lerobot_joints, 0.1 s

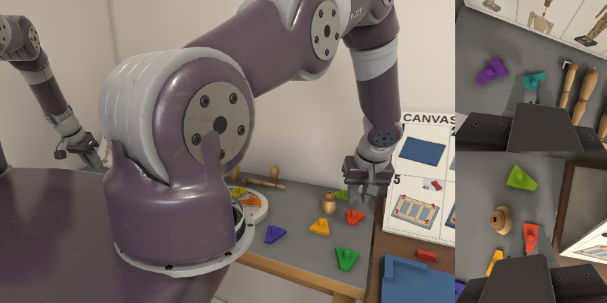R joints 27 64 -10 96 -118 -18 84, 568 -378 64, 44 8 -90, 20 -98 1, 23. L joints 36 45 33 63 44 22 -74, 546 468 66, 46 1 -89, 2 -100 0, 22. Torso joints 702. Base. Camera -139 -314 383, 89 36 -29, 37 -93 -2
{"right_j1.pos": 27.0, "right_j2.pos": 63.6, "right_j3.pos": -9.6, "right_j4.pos": 95.7, "right_j5.pos": -118.1, "right_j6.pos": -18.0, "right_j7.pos": 83.8, "right_grip.pos": 24, "left_j1.pos": 35.9, "left_j2.pos": 45.1, "left_j3.pos": 33.2, "left_j4.pos": 62.7, "left_j5.pos": 44.3, "left_j6.pos": 21.8, "left_j7.pos": -73.7, "left_grip.pos": 24, "t1.pos": 701.5, "forward.pos": 0.0, "left.pos": 0.0, "turn_left.pos": 0.0}

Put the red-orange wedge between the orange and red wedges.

{"right_j1.pos": 26.8, "right_j2.pos": 65.0, "right_j3.pos": -9.1, "right_j4.pos": 94.6, "right_j5.pos": -115.7, "right_j6.pos": -17.5, "right_j7.pos": 81.4, "right_grip.pos": 33, "left_j1.pos": 35.9, "left_j2.pos": 45.2, "left_j3.pos": 33.2, "left_j4.pos": 62.7, "left_j5.pos": 44.2, "left_j6.pos": 21.8, "left_j7.pos": -73.6, "left_grip.pos": 24, "t1.pos": 701.4, "forward.pos": 0.0, "left.pos": 0.0, "turn_left.pos": 0.0}
